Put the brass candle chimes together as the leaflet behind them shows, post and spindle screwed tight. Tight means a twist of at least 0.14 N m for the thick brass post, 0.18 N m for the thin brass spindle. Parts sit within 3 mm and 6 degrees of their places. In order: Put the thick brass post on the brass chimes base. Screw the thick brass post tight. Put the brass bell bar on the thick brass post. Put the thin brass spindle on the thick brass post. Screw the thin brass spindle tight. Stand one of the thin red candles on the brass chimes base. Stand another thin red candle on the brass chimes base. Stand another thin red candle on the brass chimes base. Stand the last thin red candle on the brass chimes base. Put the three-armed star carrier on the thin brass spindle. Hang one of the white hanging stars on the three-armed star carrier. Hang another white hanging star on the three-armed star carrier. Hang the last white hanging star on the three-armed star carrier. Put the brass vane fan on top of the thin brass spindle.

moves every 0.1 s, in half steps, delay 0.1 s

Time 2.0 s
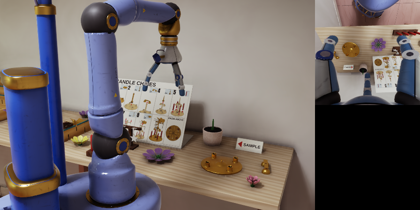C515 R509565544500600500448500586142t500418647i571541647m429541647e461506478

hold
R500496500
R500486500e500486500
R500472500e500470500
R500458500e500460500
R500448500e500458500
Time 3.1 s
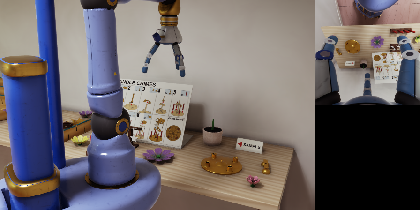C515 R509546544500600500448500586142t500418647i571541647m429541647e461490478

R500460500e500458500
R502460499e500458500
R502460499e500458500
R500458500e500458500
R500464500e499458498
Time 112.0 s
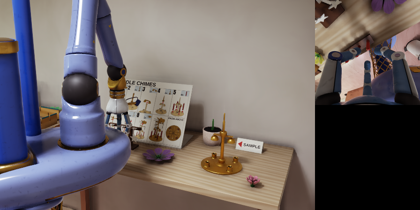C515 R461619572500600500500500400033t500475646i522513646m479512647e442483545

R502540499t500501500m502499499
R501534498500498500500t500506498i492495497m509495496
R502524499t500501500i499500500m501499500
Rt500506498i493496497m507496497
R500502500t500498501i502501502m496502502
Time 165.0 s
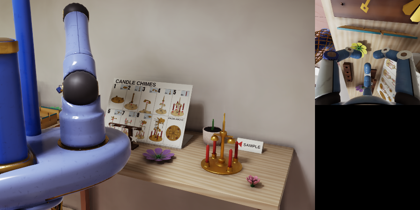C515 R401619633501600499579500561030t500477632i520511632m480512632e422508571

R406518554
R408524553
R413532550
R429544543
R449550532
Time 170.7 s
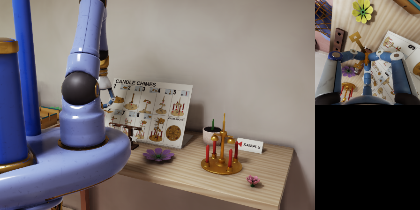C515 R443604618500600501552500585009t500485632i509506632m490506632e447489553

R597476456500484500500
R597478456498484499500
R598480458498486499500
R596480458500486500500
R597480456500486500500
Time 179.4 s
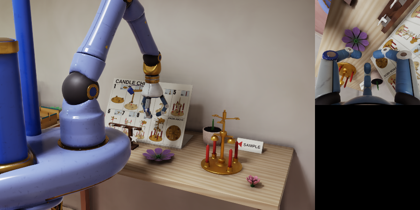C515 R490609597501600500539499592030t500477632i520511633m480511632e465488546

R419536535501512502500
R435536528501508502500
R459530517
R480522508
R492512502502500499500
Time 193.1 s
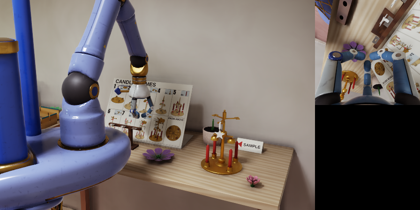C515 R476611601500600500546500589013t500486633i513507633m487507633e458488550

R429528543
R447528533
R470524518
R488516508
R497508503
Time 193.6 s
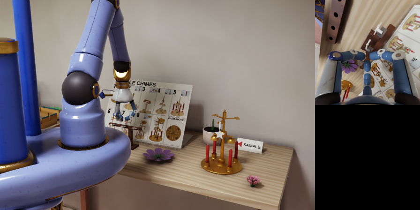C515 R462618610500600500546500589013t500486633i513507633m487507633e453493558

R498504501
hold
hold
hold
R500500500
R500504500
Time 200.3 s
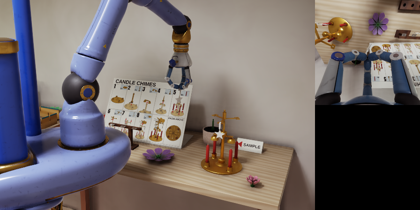C515 R528573583500600500435500576005t500489633i509505633m491505633e475484529

R601484469499458498500
R603486468501458498500
R603492467501456498500
R603498467501456498500
R601504469499458498500
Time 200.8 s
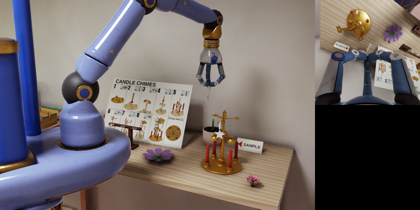C515 R556570573499600500410499544005t500489633i509505633m491505633e492495528

R599512470499458498500
R596532471502456499500
R586552474502458499500
R565574480499462498500
R541590490501468498500
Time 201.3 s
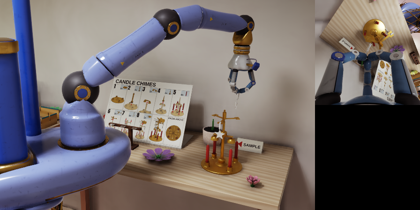C515 R581578565499600500400499507005t500489633i509505633m491505633e510516529

R509582495501482498500
R487566498
R477540501
R481518500
R487504500499500498500
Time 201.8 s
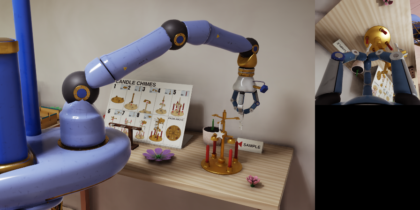C515 R581595564499600500400499495005t500489633i509505633m491505633e510516527

Ri497498498m505498497
hold
R500500500
Rt500503498
hold
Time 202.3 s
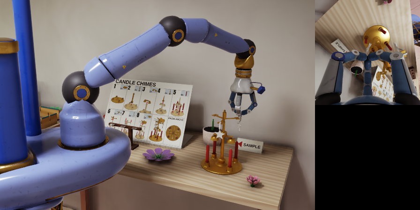C515 R580596564500600500400500495005t500490633i509505633m491506633e510515526

hold
R496502499500502500500
R491502499500504500500
R491502499
hold
hold
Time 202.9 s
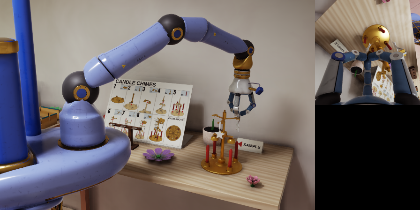C515 R579596564500600500400500497005t500490633i509505633m491506633e509514526

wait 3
R500502500
R500504500
R500506500
R500508500
R500508500
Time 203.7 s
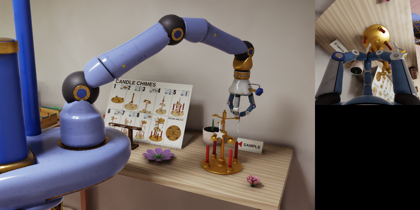C515 R579598564500600500400500497005t500490633i509505633m491506633e509514526

R500506500
R500504500
R500504500
hold
R500502500
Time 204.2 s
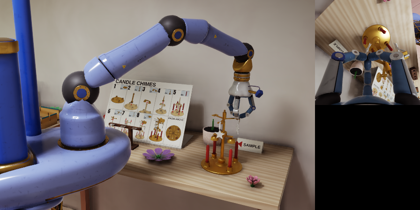C515 R579599564500600500400500497005t500490633i509505633m491506633e510515526

hold
R499502498
R499502498
R500502500
hold
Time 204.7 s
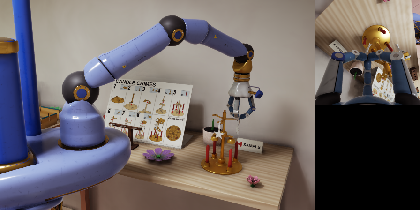C515 R579600564500600500400500497005t500490633i509505633m491506633e510515526

R500502500
hold
R500502500
R500500500
hold
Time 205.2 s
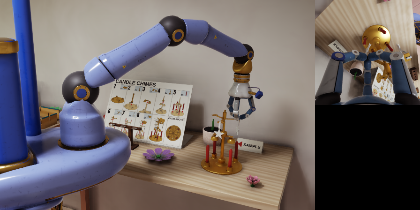C515 R579600564500600500400500497005t500490633i509505633m491506633e510515526

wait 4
Ri497498498m503498498
Rt500501499i499499499m501499499
Rt500499500i501500500m499500500
Ri501501500m499501500
Rt500498500i502501500m498501500
Rt500497500i503502500m497502500
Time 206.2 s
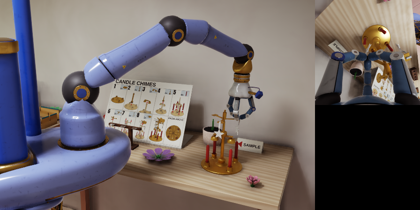C515 R579600564500600500400500497006t500489633i510505633m491506633e510515526

Rt500497500m496502500
hold
R498498501
R496482501t500499500m500500501
R492464502500502500500
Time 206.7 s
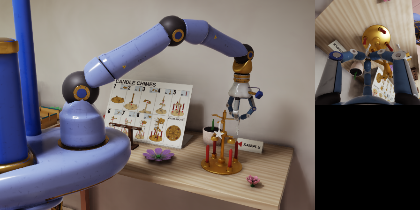C515 R578600564500600500400500497013t500486633i513507633m487508633e509514526

R470454511500516500500
R442452524500532500500
R418464533500540500500
R407482537501544502500t500501500
R401496539501544502500m500500499
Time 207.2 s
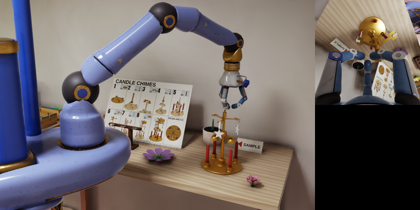C515 R565589569501600500402501521013t500485633i513507633m488507633e497500527

R401502539499544502500
R402506541499546502500
R402508541500546500500
R401510539500544500500
R403510538499544502500
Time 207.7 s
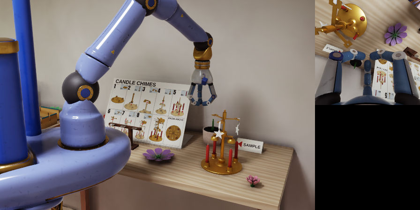C515 R538591580501600500420501559012t500486633i513507633m488507632e482490532

R405512537499544502500
R403516540501544502500
R403518538501544502500
R405518537501544502500
R403520540501544502500
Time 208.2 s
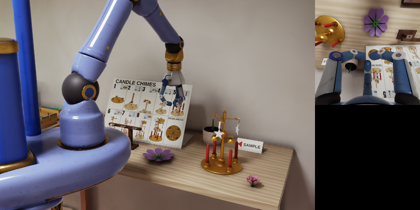C515 R512595591501600500450500587012t500486633i513507633m488507632e470486537

R403520540500544500500
R405522537500546500500
R407524537501546502500
R407526537501544502500
R407528539500544500500
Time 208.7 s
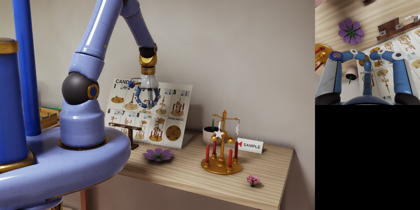C515 R486601602500600500491500600012t500486633i513507633m488507632e460486545

R407530537500544500500
R407530537501544502500
R409532536501544502500
R411536536500544500500
R422538532502534499500
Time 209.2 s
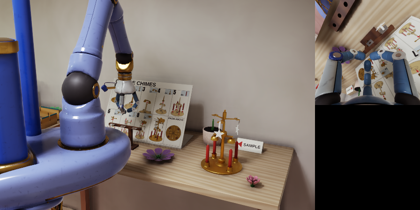C515 R460610612500600499532501595012t500486633i513507633m488507632e449491556

R439538525502524501500e460524533
R461530516e474518525
R481522506e490512516
R494514502500500500500e499506509
R498506501
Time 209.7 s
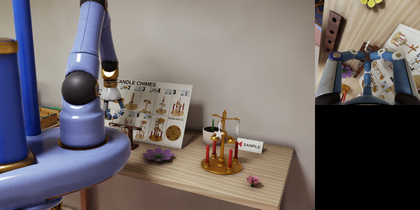C515 R448618617500600500546500589012t500486633i513507633m488507632e443495562

hold
hold
hold
R500502500
R500504500
R502506499
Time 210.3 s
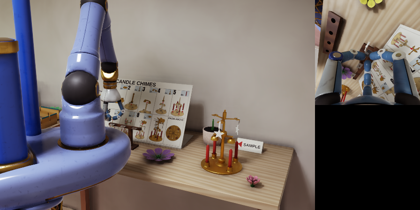C515 R448619617500600500546500589012t500486633i513507633m488507632e443496563

R502508499
R499510498
R500508500
R500508500
R502508499502502501500
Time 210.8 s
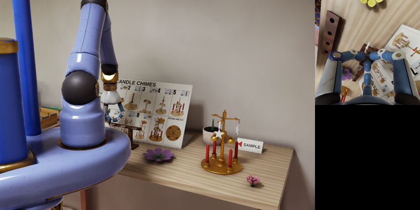C515 R448621617500600500546500589012t500486633i513507633m488507632e443497564

R502508499
R500508500500500500500
R500508500
R500506500
R501504498
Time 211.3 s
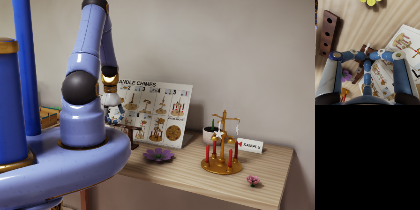C515 R448624617500600500546500589012t500486633i513507633m488507632e444498565

hold
R500502500
hold
R500502500
R500502500
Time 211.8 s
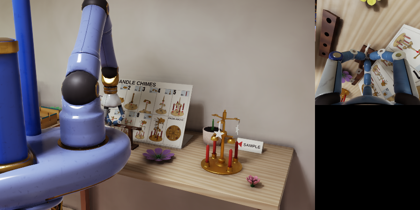C515 R449624617500600500546500589012t500486633i513507633m488507632e444498565

R500502500
R500500500
Rm499500501
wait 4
Rt500505499i496498500m504498500
R499498498
Rt500505500i496498500m504497500
Rt500504500i496498500m504497500
Rt500500499i499500499m501499499
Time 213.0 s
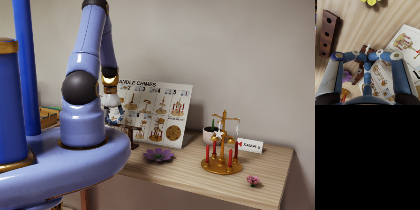C515 R448624617500600500546500589005t500490633i510505633m491506633e444498565

Rt500502498i496498497m504498497
Rt500504496i494497495m506497494
Rt500504497m506497495
hold
hold
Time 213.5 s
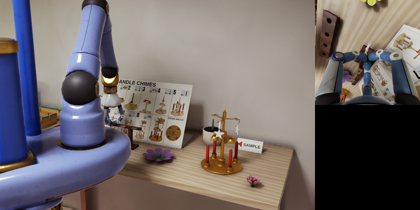C515 R448624617500600500546500589005t500490632i509505633m491505633e444498565

Rt500502498i496498497m504498497
hold
hold
hold
R500490500
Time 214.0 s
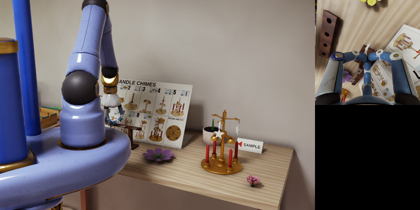C515 R448624617500600500546500589005t500490632i509505633m491505633e444498565

R500482500
R499482496
R495486491
R493486483
R492478480
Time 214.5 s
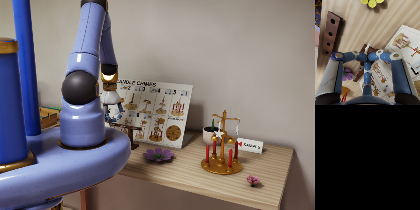C515 R448620615500600501546500589005t500490632i509505633m491505633e443495562

R497454478500506500500
R512434478500516500500
R546432473498534501500
R580442474498550501500t500503498i496497497m505498496
R598458472498558501500i495497496m506497496
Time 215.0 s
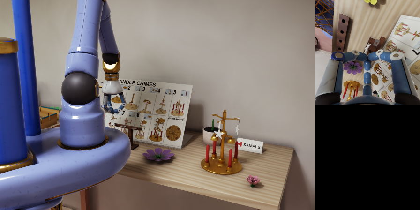C515 R456605608500600501566500575005t500490632i509505633m491505633e444486550

R602470471498558501500t500504498
R606476470499558498500t500503498m505498496
R606480470499558498500i496498497
R606480470500558500500m505498497
R606480470498558501500t500503498
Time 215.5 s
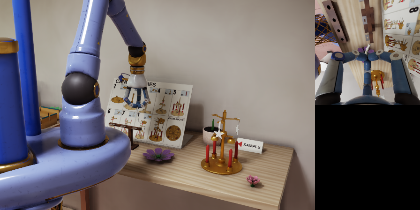C515 R485598600499600501595500530005t500490632i509505632m491505633e452484545

R606480470498558499500
R605482468499556498500
R605482468499556498500
R606480470499558498500i495497497m506498496
R606480470499558498500t500504498m506497496
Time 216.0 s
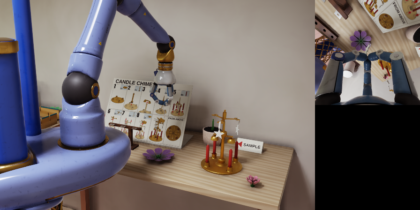C515 R514593591500600500597500476005t500490632i510505633m491505633e461487547

R606480470499556498500
R605480468500558500500i495497496
R605484468500558500500
R608490469499558498500
R604498470499554498500
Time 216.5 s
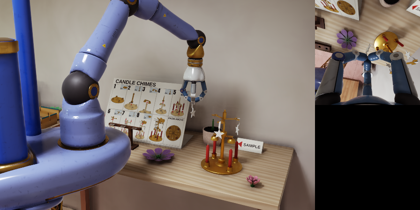C515 R543588583499600500570500429005t500490633i509505633m491505633e474495551

R579522470499538498500
R549542470501520498500
R527536477
R512520484
R506508492t500503497i496497497m505498496
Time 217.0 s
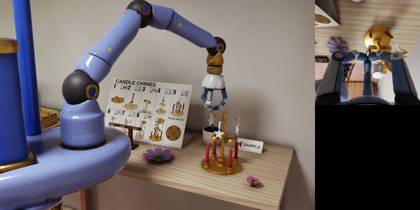C515 R556595576500600500555500417005t500490633i510505633m491505633e484502552

R503502495t500503498i496498498m505499497
hold
hold
Rm504498497
hold
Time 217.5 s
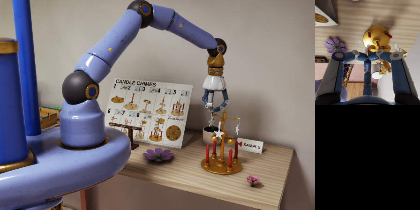C515 R556596575500600500556500417005t500490633i510505633m491506633e484502552

hold
R503500497500504500500
R505500494500506500500
R505500496
R503500497500502500500
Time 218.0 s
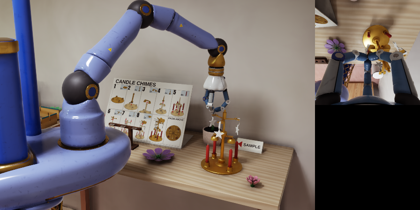C515 R557596575500600500553500415005t500490633i510505633m491506633e484503552

hold
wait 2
R500500500
R500502500
R500504500
R500506500
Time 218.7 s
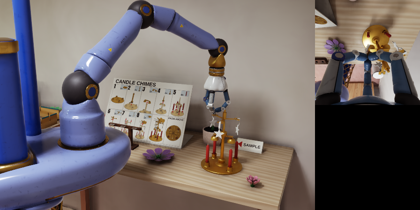C515 R557596575500600500553500415005t500490633i510505633m491506633e484503552

R500508500
R500508500
R500506500
R500504500
R500502500
